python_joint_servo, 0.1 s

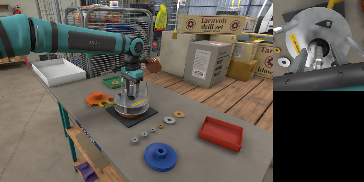R joints 0 5 95 0 80 1, 713 5 111, 0 0 -100, 1 100 0, 57. Base. Camera 260 -521 454, 61 66 -43, 74 -67 2
arm.servo_j([-0.008, 0.092, 1.653, -0.003, 1.389, 0.020])
arm.gripper.move(0.057)
base.move(0.000, 0.000, 0.000)

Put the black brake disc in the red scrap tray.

arm.servo_j([-0.008, 0.093, 1.653, -0.003, 1.390, 0.020])
arm.gripper.move(0.045)
